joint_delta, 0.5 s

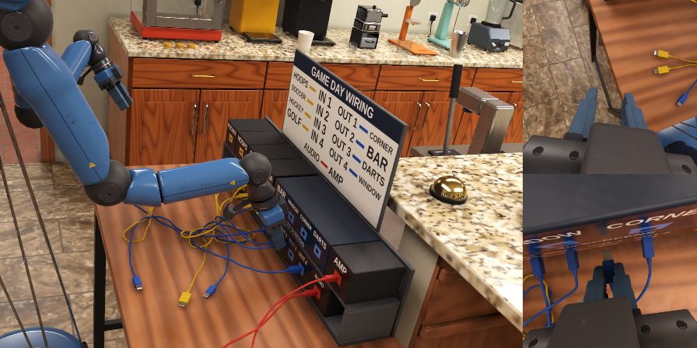R joints 4 20 82 2 -78 -4, 644 -248 895, 40 0 -92, 1 -100 1, 14. L joints 57 2 118 40 -112 -65, 383 440 992, 52 -29 -81, -46 -89 2, 34. Torso joints 738. Base. Camera 79 -1300 1662, 38 81 -44, 92 -36 14

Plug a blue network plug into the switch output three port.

R500502440498558504486 B500500500
